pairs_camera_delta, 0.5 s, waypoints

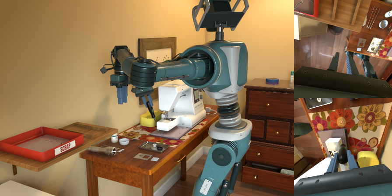R 13 44 1863, 34 91 22, -86 21 46, 25. L -107 12 1318, 1 98 22, 48 -20 85, 24. Base. Camera 1382, -2 -98 -21

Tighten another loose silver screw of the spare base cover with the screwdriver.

R: position x=+2 y=-1 z=+0 rotation rx=-21.2 ry=-57.4 rz=-13.3 grip=-25 | L: position x=+0 y=-1 z=+0 grip=+1 | base forward=+0 left=+0 turn_left=+0.0
